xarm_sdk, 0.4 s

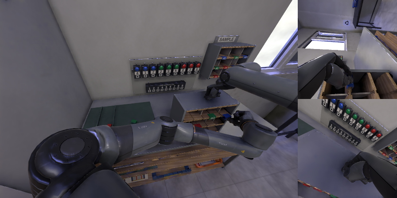R 687 35 279, -14 -7 -99, 76 63 -16, 0, tips 37 66 99, 25 46 64, 6 40 65, -13 37 59. L 705 -104 204, 52 57 -64, -83 50 -24, 0, tips 18 -36 124, 24 -54 125, 6 -44 75, -13 -40 67. Base. Head 37 38. Camera 111 50 643, 64 47 -61, 60 -80 0
right.set_servo_cartesian([686.6, 34.6, 279.5, -171.1, -2.0, 129.7])
right.set_gripper_position(0)
right.move_thumb(36.7, 65.8, 98.8)
right.move_index(25.1, 45.6, 63.7)
right.move_middle(5.6, 40.2, 64.8)
right.move_ring(-13.0, 37.5, 59.3)
left.set_servo_cartesian([704.6, -104.5, 203.7, -159.6, 47.0, -105.7])
left.set_gripper_position(0)
left.move_thumb(18.4, -35.6, 124.3)
left.move_index(24.1, -54.2, 124.6)
left.move_middle(5.6, -43.7, 75.1)
left.move_ring(-13.1, -40.3, 67.1)
base.move(0.0, 0.0, 0.0)
head.move(36.7, 38.0)

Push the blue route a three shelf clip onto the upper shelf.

right.set_servo_cartesian([686.3, 31.8, 253.4, -168.1, -1.1, 129.7])
right.move_thumb(36.6, 48.5, 115.0)
right.move_index(25.1, 45.5, 62.9)
right.move_middle(5.6, 39.9, 64.9)
right.move_ring(-13.4, 37.5, 59.8)
left.set_servo_cartesian([728.1, -82.1, 199.2, -160.0, 47.2, -105.6])
left.move_thumb(15.6, -37.3, 122.5)
left.move_index(24.1, -57.2, 124.6)
left.move_middle(5.6, -43.8, 75.2)
left.move_ring(-13.1, -40.3, 67.2)
